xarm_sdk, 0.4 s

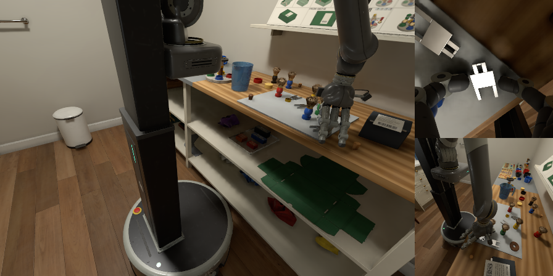R 486 -325 869, 0 0 -100, -76 -65 0, 41, tips 0 -33 158, 30 125 157, 0 31 160, -30 125 157. Base. Camera -251 -608 1226, 47 69 -55, 84 -55 3
arm.set_servo_cartesian([485.8, -325.4, 869.2, 179.9, 0.2, -49.7])
arm.set_gripper_position(227)
arm.move_thumb(0.0, -33.1, 157.8)
arm.move_index(30.3, 124.5, 156.8)
arm.move_middle(0.0, 30.8, 159.9)
arm.move_ring(-30.3, 124.9, 156.6)
base.move(0.0, 0.0, 0.0)

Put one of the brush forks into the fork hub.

arm.set_servo_cartesian([485.9, -325.5, 865.1, 180.0, 0.0, -49.7])
arm.set_gripper_position(215)
arm.move_thumb(0.0, -30.5, 157.8)
arm.move_index(30.3, 125.2, 157.2)
arm.move_middle(0.0, 28.9, 159.9)
